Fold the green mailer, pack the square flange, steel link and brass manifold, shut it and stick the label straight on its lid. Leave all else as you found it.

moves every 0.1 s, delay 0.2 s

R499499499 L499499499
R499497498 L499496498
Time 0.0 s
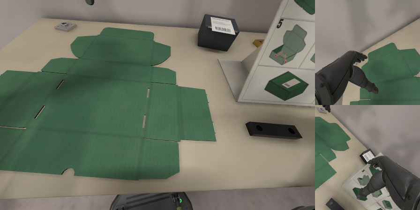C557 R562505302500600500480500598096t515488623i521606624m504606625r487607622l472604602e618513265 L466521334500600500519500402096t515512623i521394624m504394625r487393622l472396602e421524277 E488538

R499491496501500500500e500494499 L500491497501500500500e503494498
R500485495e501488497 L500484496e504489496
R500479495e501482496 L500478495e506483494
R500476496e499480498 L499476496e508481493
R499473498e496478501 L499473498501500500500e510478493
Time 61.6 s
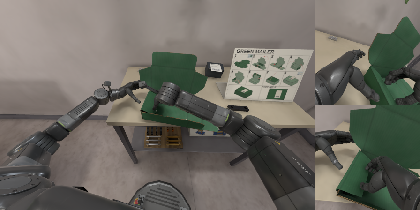C547 R496613355467594508526500597044t515516624i521575625m504576625r488576622l473578609e576585295 L477610376593534490484516403096t515526615i521380616m503380617r488380613l472383592e392600288 E513545

R497507500 L514508498
R496506500i500502501e496500501 L510502498
R494506500t500499500e495500502
R493505500
R493505501i500502500
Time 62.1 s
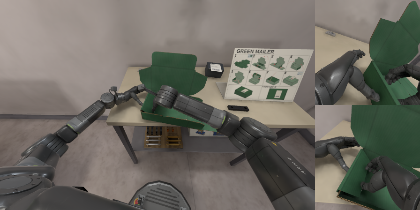C547 R494617355467594509526500597042t515518624i521575625m504576625r488576622l473578609e575586294 L482617376594534490484516403096t515526615i521380616m503380617r488380613l472383592e397605289 E513545

R494504501 Lt501500500
R493504500500500499500
R493505500499500497500
R494505500498500493500
R496506500497499492500i501502501
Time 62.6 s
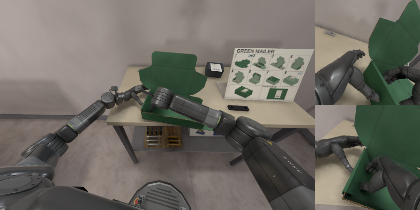C547 R491619356468594509526500597043t515518624i520575625m504576625r488576622l473578609e572587295 L483616376593534490484516403096t514526615i521380616m503380617r488380613l472383592e396605289 E513545

R499507498498499495500
R501508498 Lt502500500
R500507498i502501500 L503499498
R497505499i502500500
R492503499i502499500e493495503
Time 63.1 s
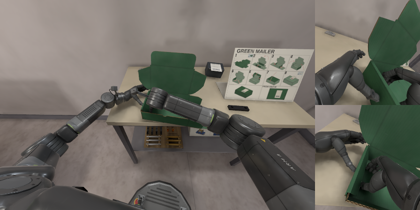C547 R490622356477597507526500596044t515518624i520577626m504576625r488576622l473578609e568586296 L482616376593534490483516403096t515526615i521380616m503380617r488380613l472383592e397604289 E513545

R488500500e489490505
R485498501e487489506
R483497501t502501500e486490506 Lt503499500
R482496501500499501500t503501500i502499499r500501500e486490505
R484496500t505501500e487491504 L507500499501500499500t504499500
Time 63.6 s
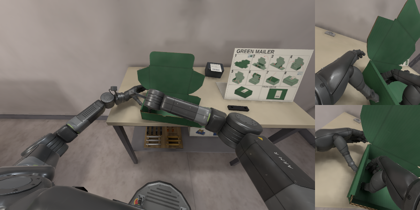C547 R488624357478597506527500596044t513517624i520577626m504576625r488576621l473578609e565583297 L482616376593534489483516403096t514527615i521380616m503380617r488380613l472383592e397604289 E513545

R487496500501501502500i503498499e490491503 L509500499501501499500
R491496500501503503500t508501501m501500501e492493503 L511500499500502499500t505499501
R493496500501503503500 L512500500500502499500
R493497499501503503500t511501501i503497500m501501501 L512501500500502499500
Rt512501500 Lt506499501
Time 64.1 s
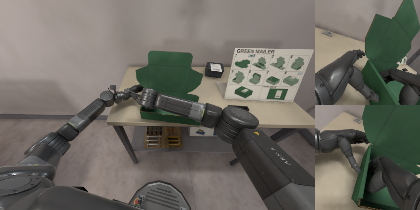C547 R485624358479598507531500595043t509518624i520577625m504575625r488577621l473578609e561578299 L482616376593535484478516404096t513526614i521380616m503380617r488380613l472383592e398605290 E513545

R493496498500500502500t514501500 L509500497t506499501
Rt515501500 Lt507498501
Rt516501500i502496500
R493497498t517501500m499501500 Lt507498501
R492497498t518501500 L509501497
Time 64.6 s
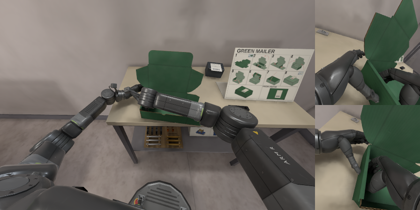C547 R485624358479598508534500594043t509518624i521577625m505576625r488577621l473578609e560578299 L483616377592535480473516405096t514527614i521380616m503380617r488380613l472383592e401605292 E513545

R491497498t518501500i501496500 L510501497t507497501
Rt519501500
Rt520501500
Rt521501500
Rt521501500
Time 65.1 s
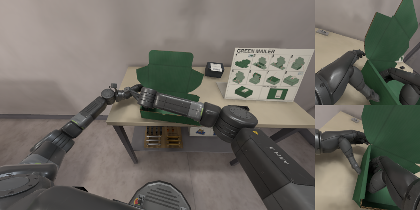C547 R485623359480598508534499594043t510518624i522577625m504576625r488577621l473578609e560578299 L483616377592535480473516405096t515526615i521380616m503380617r488380613l472383592e401605293 E513545

Rt522501499i500495500
Rt523501499 L511500496
R490498498 Lt506500501
R489498498t524501499i500496500 L512501496
Rm500500501
Rt525501499 Lt509498501
Rt526502499
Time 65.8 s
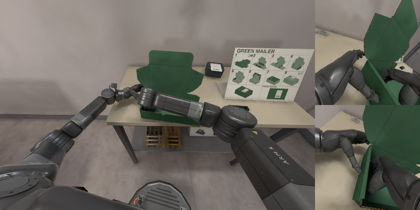C547 R484624359480598508533499594042t511518624i521574626m504576625r488577621l473578609e559578299 L483616377592535480473516405096t513527615i521380616m503380617r488380613l472383592e401605293 E513545

Ri500498499m501501501 L511501495t510497501
Ri500499499
hold
Ri500499500 Lt510497501
Rt524504499i501500500m500503502
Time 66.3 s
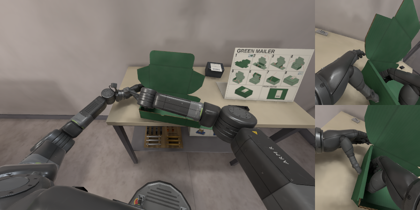C547 R484624359480598508533499594042t513517624i521574625m504574625r488577621l473578609e559578299 L483616377591535479472517405096t514527614i521380616m503380617r488380613l472383592e401605293 E513545

Lt510497501
R490496498i501500500 L513501496t511498501
R489496498 L514501495
R488496499t523503498
Rm500503501 L514502495t511498501
Ri501500500
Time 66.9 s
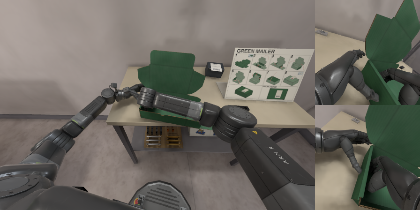C547 R484623359480598508533499594042t513518625i521575625m504575625r488577621l473578609e559578299 L483616377591535479472517405096t514526615i521380616m503380617r488380613l472383592e401605293 E513545

Lt512497501
Rt523504498i501501500
Ri502501500
R492497498500499504500t522503498m500503501 L510502496500494499500
R498498499500497504500 L500501499500491499500t512498501
R503499500500495503500 L493502502501490499500e490501489
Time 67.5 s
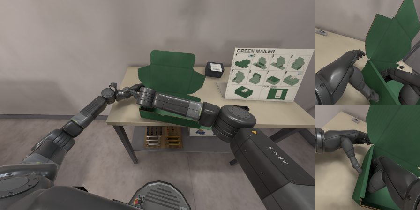C547 R484623359481598508533499594042t513518624i520575625m504576625r488577621l473578609e559578300 L483616377591535479472517406096t515526615i521380616m503380617r488380613l472383592e401605293 E513545

R502497499t519503499 L495504501503493498500
R500495499t514503499 L500505498506497498500
R498494499t511502499i499500500m500502501 L503507497507499498500t504499501
R498493500t510501499m500499500 L504507497507500498500t502499501
R496494500t506501499m500498499 L506504497
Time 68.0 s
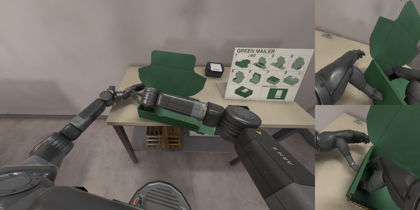C547 R485623359479597507528500596043t525519624i522576625m504578626r488577621l473578609e562578299 L480617378593534486477523405096t524526615i521380616m503380617r488380613l472383592e400606291 E513545

R493495501t504501500 L507503496502499500500t497498501
R491496501t503501500 L508501496t495498501
R491496500t502501500 L509502496t493498501
R490496500t501501500 L509502496t492497502
R490496500t500501501 L510503496t491497502
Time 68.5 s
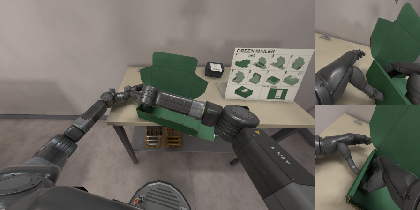C547 R484622359479597506529500596043t524518624i520575625m504576625r488577621l473578609e560578299 L481618378593534486476527407096t526528614i521380616m503380617r488380613l472383592e403609290 E513545

Rt498501501i502501501 Lt490496502
Rt498501500 Lt488495502
Rt499500500 Lt488495502
R495497499t499499500i503500500 Lt491495502
hold
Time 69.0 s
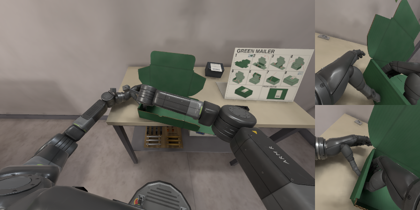C547 R482622360478597506530500595042t517520625i519576626m504576625r488577621l473578609e558578300 L482618378593534485475526407096t515527614i521380616m503380617r488380613l472383592e403608291 E513545

Rt500498500
Ri503499500 Lt497496502
Rt501497500i504498500 Lt498496502
hold
Ri503498499 Lt499496503
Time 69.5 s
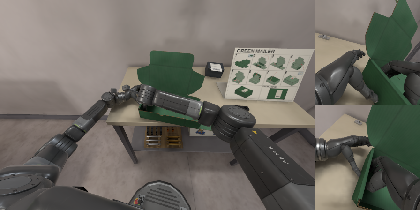C547 R482622360478597507530500595042t514520625i520577626m504576625r488577621l473578609e558577300 L482618378593535485475527407096t512526614i521380616m503380617r488380613l472383592e403609291 E513545

Rt503497500 Lt500496503
Ri502498499 L506502497
R496497495501501502500t504497500 L507502495501501499500t500495502
R496496494501503502500t504497500i501498500 L509501493501503499500
R496497493501505501500t505497500i501498500 L510501493501503499500t500494502
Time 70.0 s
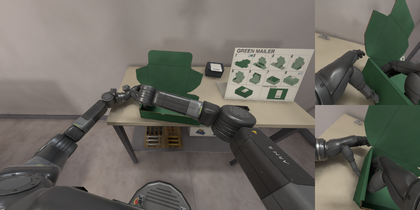C547 R482622360478597507530500595043t513519624i522576625m504576625r488577621l473578609e558577300 L482619377593535485475527407096t513527615i521380616m503380617r488380613l472383592e403609290 E513545

R496497493501504501500t506496500 L509501494501503499500
R496497495500502501500t508496501i500498500 Lt501495503
L506500497
Rt509496501
R495497497t510496501 Lt501495503
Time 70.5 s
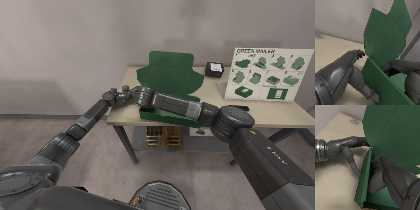C547 R483622358478597508537500593042t512518624i522575625m504576625r488577621l473578609e557578299 L483619375591535478468527409096t514527614i521380616m503380617r488380613l472383592e405609292 E513545

Ri500499501e497496501
R502494496500496500500t511497501 L500499499499497500500t502494503
R510489496500491499500e517487502 L493497500498494500500
R511478497499491498500t509497501e516476504 L486494502497492500500
R507468499499495496500t504498500e503469506 L481492502496492500500
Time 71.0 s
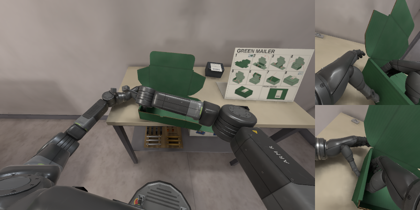C547 R484621358479597507533500594043t517517625i521575626m504576625r488577621l473578609e559577300 L483618375591535479469526408096t515527615i521380616m503380617r488380613l472383592e404608292 E513545

R498464501498499494500t499500500i500501499 L480491501495492501500t501498501
R492465503498500492500t498501500 L480491499495492502500t501500500
R488477503498500492500t494503500 L481490497495491504500t500503499
R486491503498500493500t494503500 L482489495495491505500t500504498
R490502502t495502499 L484487493495491506500t500504498
